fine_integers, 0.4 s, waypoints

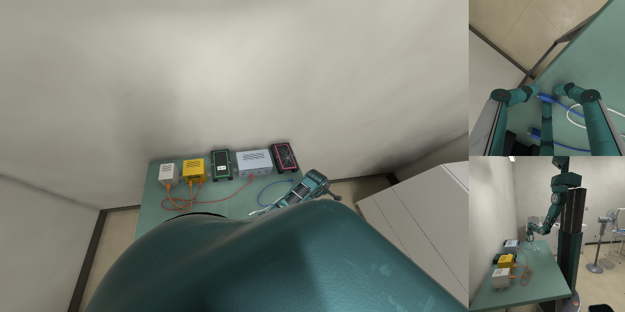R 70 -495 15, 0 0 -100, 31 95 0, 30, tips 0 -24 152, 20 12 152, -19 11 152. Base. Head -38 57. Camera 85 -43 783, 43 -33 -84, -61 -79 0
6984,-49484,1522,-4849,-31035,-45,2993,0,-2411,15227,2025,1169,15230,-1932,1115,15221,0,0,0,-6617,9953

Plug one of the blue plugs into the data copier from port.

7112,-49484,3457,-5151,-31201,-119,1383,0,-1880,15125,1440,855,15061,-1408,807,15053,-3,0,0,-6612,9953
